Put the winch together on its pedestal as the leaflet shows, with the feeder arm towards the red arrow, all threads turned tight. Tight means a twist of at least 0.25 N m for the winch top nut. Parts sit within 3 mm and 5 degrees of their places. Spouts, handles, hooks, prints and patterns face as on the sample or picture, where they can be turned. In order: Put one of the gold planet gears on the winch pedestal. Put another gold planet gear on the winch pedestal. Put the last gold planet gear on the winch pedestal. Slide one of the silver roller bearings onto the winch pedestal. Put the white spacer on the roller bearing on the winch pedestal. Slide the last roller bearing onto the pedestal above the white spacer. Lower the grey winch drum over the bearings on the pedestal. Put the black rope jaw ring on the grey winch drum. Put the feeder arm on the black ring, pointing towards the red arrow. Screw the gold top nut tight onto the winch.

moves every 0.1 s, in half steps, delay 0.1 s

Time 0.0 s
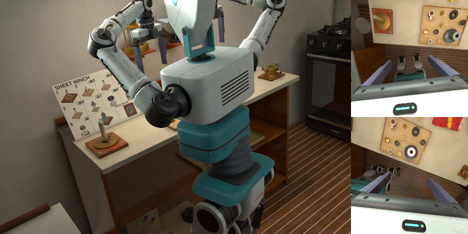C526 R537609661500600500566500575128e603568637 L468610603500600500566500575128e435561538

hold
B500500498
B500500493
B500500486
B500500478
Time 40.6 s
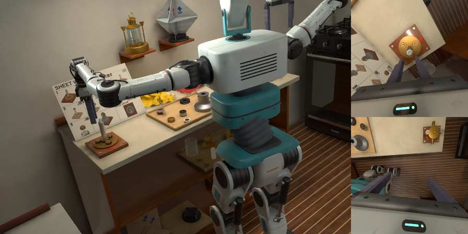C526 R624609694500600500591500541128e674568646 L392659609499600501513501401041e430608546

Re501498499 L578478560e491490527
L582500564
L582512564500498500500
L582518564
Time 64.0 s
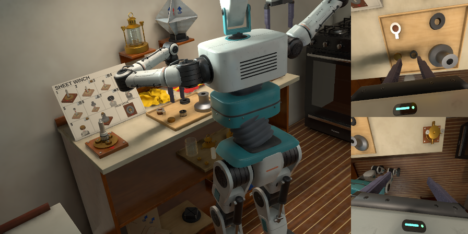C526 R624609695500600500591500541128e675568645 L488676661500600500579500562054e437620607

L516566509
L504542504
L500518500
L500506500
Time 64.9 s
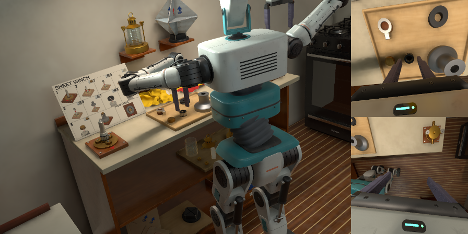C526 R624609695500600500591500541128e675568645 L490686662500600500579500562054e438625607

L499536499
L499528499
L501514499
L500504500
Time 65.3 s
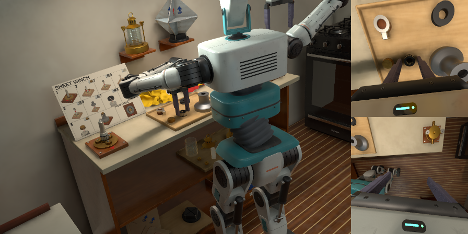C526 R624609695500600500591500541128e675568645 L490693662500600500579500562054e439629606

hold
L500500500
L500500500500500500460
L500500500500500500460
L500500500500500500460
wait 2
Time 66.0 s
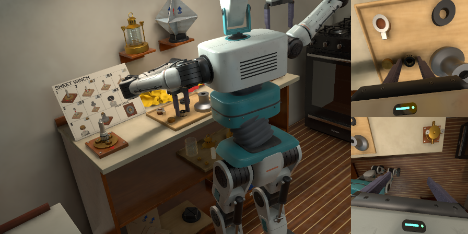C526 R624609695500600500591500541128e675568645 L490694662500600500579500562051e439629606

L500500500500500500460
L500496500
L499476499
L494450497
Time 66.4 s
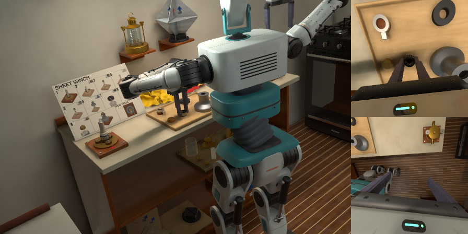C526 R624609695500600500591500541128e675568645 L490693662500600500579500562036e439629606

L482430490e484462491
L465418479
L446424467
L431438459
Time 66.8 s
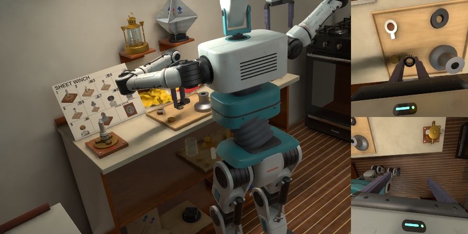C526 R624609695500600500591500541128e674568645 L484677659500600501579499562036e434620600

L421456453
L418466450
L414472449
L412476448
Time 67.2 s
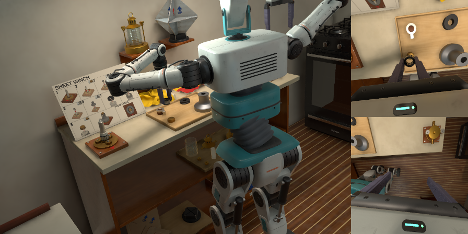C526 R624609695500600500591500541128e674568645 L469668650501600501579499562036e429616587

L412480448
L412478448
L414478449
L414478449
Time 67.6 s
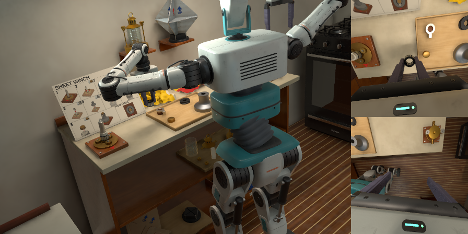C526 R624609695500600500591500541128e674568645 L450663638501600501579499562036e426613568

L412478448
L411478449
L414478449
L414478449
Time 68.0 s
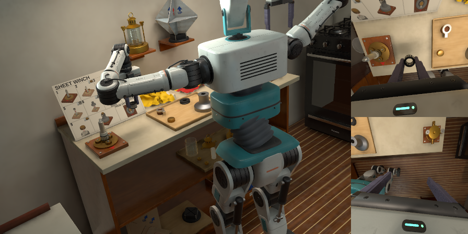C526 R624609694500600500591500541128e674568645 L428658625501600501579499562036e428610551

L412476448
L412478448
L415482450
L420490454
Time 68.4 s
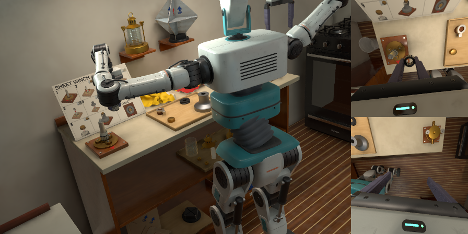C526 R624609694500600500591500541128e674568645 L409653614501600501579499562036e430608545

L436510463
L456528474
L477526487
L493514496499500501500
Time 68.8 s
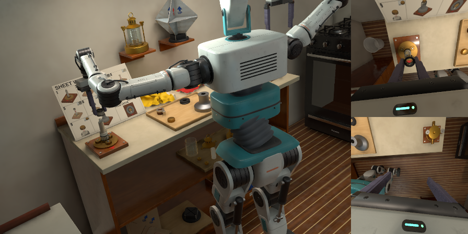C526 R624609694500600500591500541128e674568645 L398655607501600500579499562036e431608543

L500506500
hold
hold
hold
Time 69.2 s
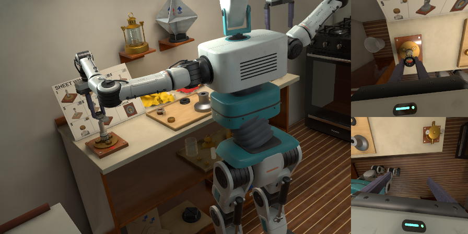C526 R624609694500600500591500541128e674568645 L397657606500600500579500562036e431608542

L500516500
L500532500
L500534500
L500528500
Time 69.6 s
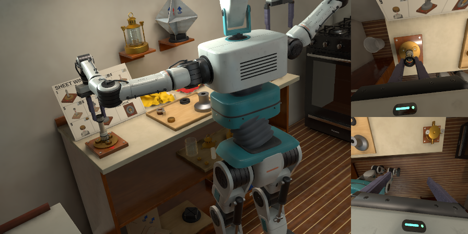C526 R624609695500600500591500541128e674568645 L396662606500600500579500562036e431608542

L501526501
L501530501
L500542500
L500550500
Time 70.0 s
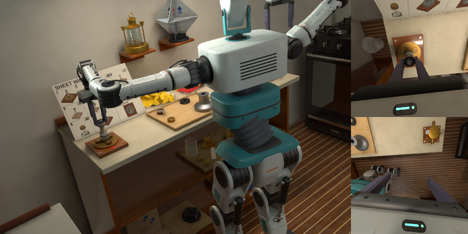C526 R624609694500600500591500541128e674568645 L397668607500600500579500562036e432608541

L500540500
L500526500
hold
L500502500
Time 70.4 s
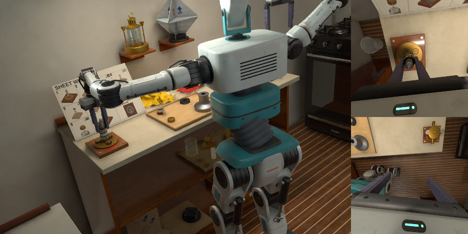C526 R624609694500600500591500541128e674568645 L397676607500600500579500562036e432608540

L500502500
hold
L500502500500500500514
hold
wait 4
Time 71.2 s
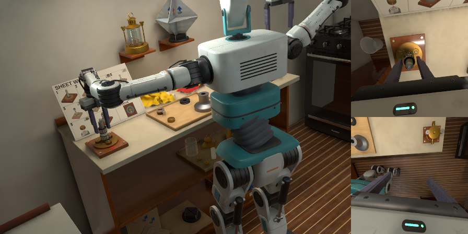C526 R624609695500600500591500541128e674568645 L397676607500600500579500562050e432608540

L500494500
L500472500
L501446501
L516422509
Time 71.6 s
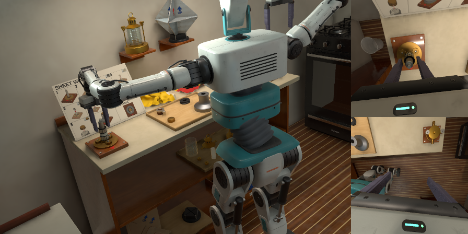C526 R624609695500600500591500541128e674568645 L397672607500600500579500562050e432608540

L535412521500500500526
L558428534
L579452544
L590476552e489502530
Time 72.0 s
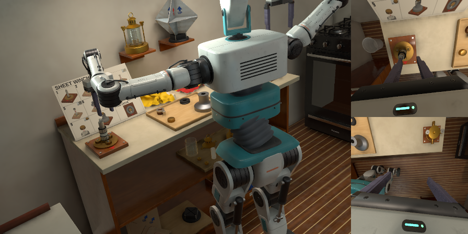C526 R624609694500600500591500541128e674568645 L409655614499600500579500562071e430608544

Re500498500 L596492555e489498536
L596504555
L596508555
L596512555500498497500
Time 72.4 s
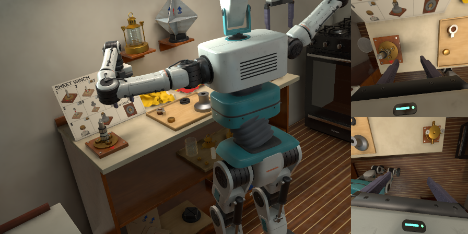C526 R624609695500600500591500541128e674568645 L427654624499600500579501562076e429608551

L596512555
L596510555
L596510555
L596510555
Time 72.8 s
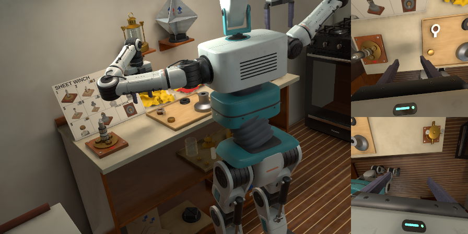C526 R624609694500600500591500541128e674568645 L451657637500600500578501562076e426611570

L595510556e507502590
L595510556e514498594
L596510555e520486594
L596510555e527484592
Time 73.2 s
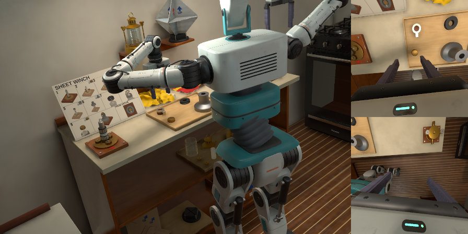C526 R624609694500600500591500541128e674568645 L469659648500600499578501562076e428611586

L596508555
L596510555
L596510555501498499500
L596510555
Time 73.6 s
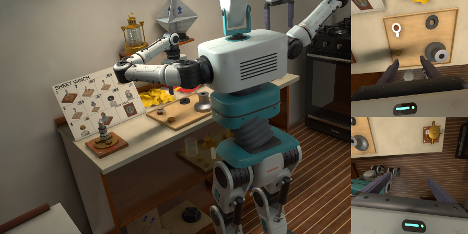C526 R624609695500600500591500541128e674568645 L490661660500600499578501563076e436610607

L596510555
L590514552
L583520548
L566534538
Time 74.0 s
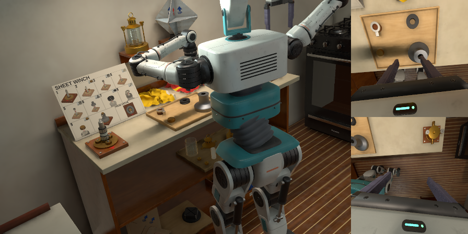C526 R624609695500600500591500541128e674568645 L513664673500600499577501563076e454611629

L544542526
L520532513e513508509
L507516504
L500506500
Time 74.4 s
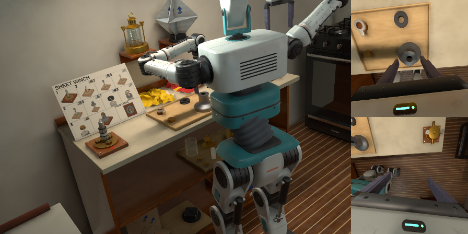C526 R624609695500600500591500541128e674568645 L519671677500600500578500563076e459613633

hold
hold
hold
L500518500
L499536499
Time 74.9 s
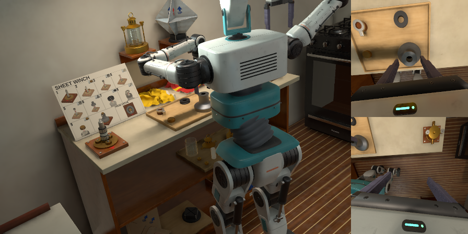C526 R624609694500600500591500541128e674568645 L519672677500600500578500563076e459614632

L499544499
L499546499
L501540499
L500530500
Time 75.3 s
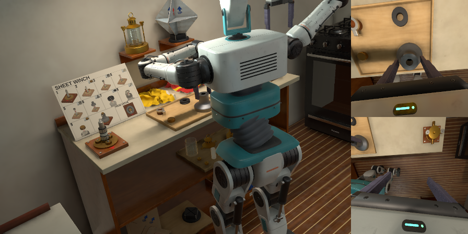C526 R624609695500600500591500541128e674568645 L519680676500600500578500563076e459618632

L500514500
L500504500
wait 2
L500500500500500500460
L500500500500500500460
L500500500500500500460
hold
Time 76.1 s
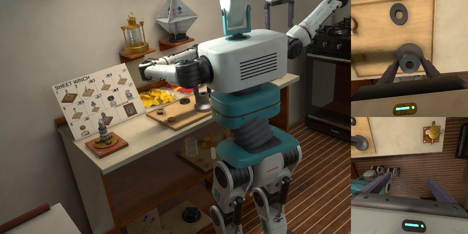C526 R624609695500600500591500541128e674568645 L519684676500600500578500563076e459620631

hold
L500500500500500500460
L500500500500500500490
L500500500500500500490
L499486499500500500490
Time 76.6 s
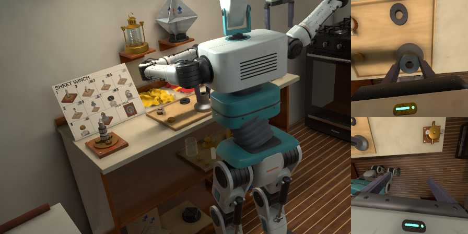C526 R624609695500600500591500541128e674568645 L519684676500600500578500563060e459620631

L499460499
L487432494
L468412482
L446414470
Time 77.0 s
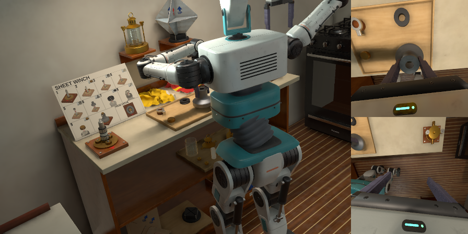C526 R624609695500600500591500541128e674568645 L516672674500600500578500563060e456614630

L429430460e442460450
L417450452e436470439
L410464448499500501500e437466427
Re500500500 L408474446e439470415
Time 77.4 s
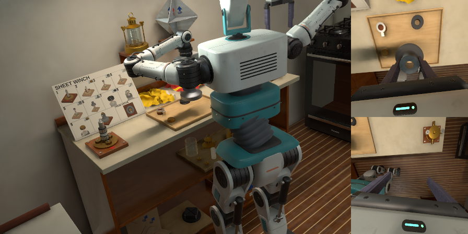C526 R624609695500600500591500541128e675567645 L498660664500600500578500563060e442607616

L405478447e443480408
L407480445
L405476447
L405478447
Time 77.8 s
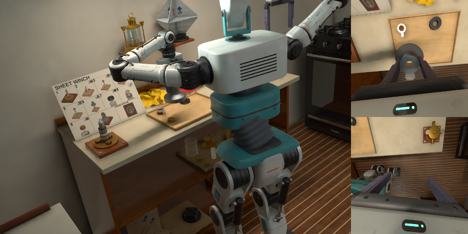C526 R624609695500600500591500541128e674568645 L480656654500600500578500563060e433605601

L407478445499502501500
L407478445
L405478447
L405480447e493498413
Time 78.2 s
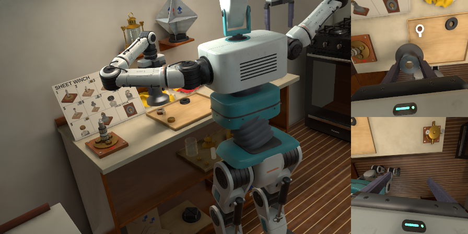C526 R624609695500600500591500541128e674568645 L460652642500600500578500562060e427606580

L405480447e499496418
L407478448e502500426
L408478446e505504437
L407478448501500501500e508502440
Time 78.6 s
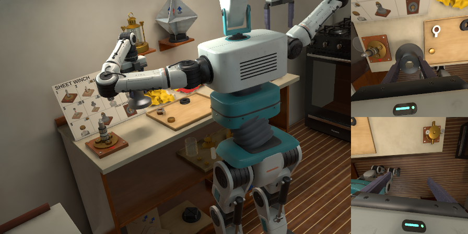C526 R624609695500600500591500541128e674568645 L439648630500600500578500562060e427606562

L405478447e510500444
L407478448504500501500
L407478448506500503500
L408480449504500504500
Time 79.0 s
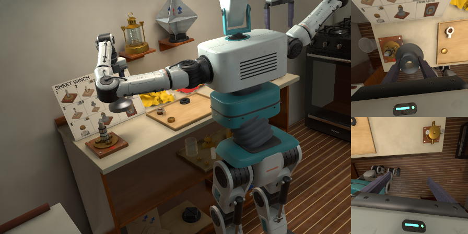C526 R624609695500600500591500541128e674568645 L418644619500600503578498562060e429606550

L410484451
L421500456497500503500
L440520465492500500500
L465526479
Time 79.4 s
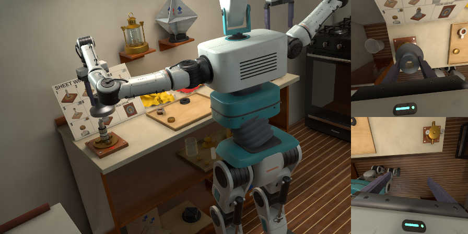C526 R624609694500600500591500541128e675568645 L400643608499600503578499562060e430606545

L487518494496500499500
L499508499
hold
hold
